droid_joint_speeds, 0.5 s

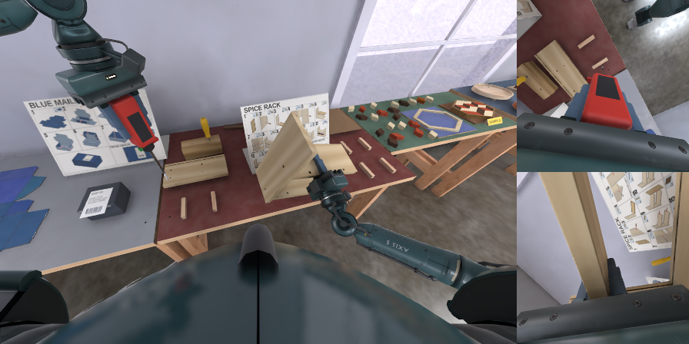R joints 18 50 -59 111 -84 -47 51, 498 -171 1024, 93 27 25, 15 34 -93, 16. L joints 120 56 -104 103 109 -98 107, 435 272 1183, -1 0 -100, -87 49 1, 42. Torso joints 478. Base. Head 0 49. Camera 109 0 1403, 66 0 -75, 0 -100 0

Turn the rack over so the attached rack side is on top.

[0.04, -0.25, 0.00, 0.09, 0.35, 0.05, 0.23, 1.00, 0.00, 0.00, 0.00, 0.00, 0.00, 0.00, 0.00, 0.71, -0.001, 0.000, 0.000, 0.000, 0.00, 0.00]
